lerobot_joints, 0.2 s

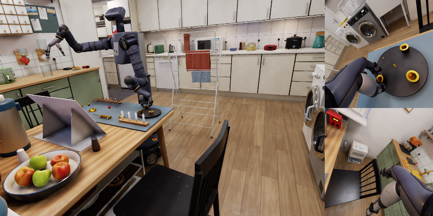R joints 85 19 -57 90 49 -103 55, 608 -59 1187, 0 0 -100, 100 0 0, 96, tips 15 -12 123, 21 106 124, 4 106 125, -13 107 122, -28 104 102. L joints -11 7 51 110 -25 -112 89, 151 569 799, 1 -1 -100, 85 -53 1, 23, tips 15 -28 125, 24 -64 126, 6 -66 125, -10 -40 66, -22 -39 59. Torso joints 739. Base. Camera 718 1753 1270, -48 -80 -35, -84 53 -7
{"right_j1.pos": 85.0, "right_j2.pos": 18.7, "right_j3.pos": -56.9, "right_j4.pos": 90.2, "right_j5.pos": 49.4, "right_j6.pos": -103.3, "right_j7.pos": 54.8, "right_grip.pos": 100, "right_thumb_x.pos": 14.9, "right_thumb_y.pos": -12.1, "right_thumb_z.pos": 123.1, "right_index_x.pos": 21.1, "right_index_y.pos": 105.6, "right_index_z.pos": 124.2, "right_middle_x.pos": 3.9, "right_middle_y.pos": 106.3, "right_middle_z.pos": 125.3, "right_ring_x.pos": -12.5, "right_ring_y.pos": 106.7, "right_ring_z.pos": 121.6, "right_little_x.pos": -28.2, "right_little_y.pos": 104.4, "right_little_z.pos": 102.2, "left_j1.pos": -10.5, "left_j2.pos": 7.5, "left_j3.pos": 50.7, "left_j4.pos": 109.6, "left_j5.pos": -25.1, "left_j6.pos": -111.7, "left_j7.pos": 88.5, "left_grip.pos": 23, "left_thumb_x.pos": 14.7, "left_thumb_y.pos": -27.5, "left_thumb_z.pos": 124.7, "left_index_x.pos": 24.2, "left_index_y.pos": -64.2, "left_index_z.pos": 125.6, "left_middle_x.pos": 5.9, "left_middle_y.pos": -65.9, "left_middle_z.pos": 125.5, "left_ring_x.pos": -9.6, "left_ring_y.pos": -39.8, "left_ring_z.pos": 66.0, "left_little_x.pos": -21.7, "left_little_y.pos": -39.1, "left_little_z.pos": 59.1, "t1.pos": 739.2, "forward.pos": 0.0, "left.pos": 0.0, "turn_left.pos": 0.0}

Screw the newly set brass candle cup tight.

{"right_j1.pos": 84.9, "right_j2.pos": 18.8, "right_j3.pos": -56.9, "right_j4.pos": 90.5, "right_j5.pos": 49.5, "right_j6.pos": -103.4, "right_j7.pos": 54.9, "right_grip.pos": 100, "right_thumb_x.pos": 14.9, "right_thumb_y.pos": -12.0, "right_thumb_z.pos": 123.1, "right_index_x.pos": 21.1, "right_index_y.pos": 105.6, "right_index_z.pos": 124.3, "right_middle_x.pos": 3.9, "right_middle_y.pos": 106.3, "right_middle_z.pos": 125.3, "right_ring_x.pos": -12.6, "right_ring_y.pos": 106.7, "right_ring_z.pos": 121.6, "right_little_x.pos": -28.2, "right_little_y.pos": 104.3, "right_little_z.pos": 102.2, "left_j1.pos": -8.0, "left_j2.pos": 8.1, "left_j3.pos": 51.4, "left_j4.pos": 107.3, "left_j5.pos": -27.5, "left_j6.pos": -114.5, "left_j7.pos": 92.3, "left_grip.pos": 21, "left_thumb_x.pos": 14.7, "left_thumb_y.pos": -26.5, "left_thumb_z.pos": 124.7, "left_index_x.pos": 23.2, "left_index_y.pos": -64.1, "left_index_z.pos": 125.6, "left_middle_x.pos": 5.9, "left_middle_y.pos": -60.9, "left_middle_z.pos": 125.5, "left_ring_x.pos": -9.7, "left_ring_y.pos": -39.9, "left_ring_z.pos": 66.1, "left_little_x.pos": -21.4, "left_little_y.pos": -39.3, "left_little_z.pos": 58.9, "t1.pos": 739.6, "forward.pos": 0.0, "left.pos": 0.0, "turn_left.pos": 0.0}
